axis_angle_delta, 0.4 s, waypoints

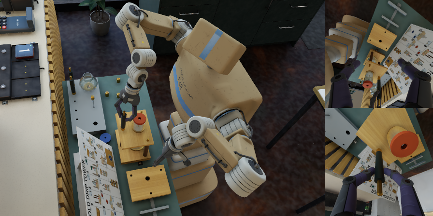R 383 -5 269, 27 22 -94, -62 78 0, 15, tips 0 -15 145, 0 17 146. L 289 242 317, 7 -16 -98, 92 40 0, 90, tips 0 54 146, 0 -53 147. Base. Camera 614 665 1436, -29 -47 -83, -93 35 13

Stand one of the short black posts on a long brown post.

right position: 0.0 0.0 -1.4; gripper: 0.0; thumb: 0.0 2.3 -1.1; index: 0.0 -3.3 -1.7
left position: 0.0 0.0 0.0; gripper: 9.1; thumb: 0.0 0.0 0.0; index: 0.0 0.0 0.0
base: 0.0 0.0 0.0
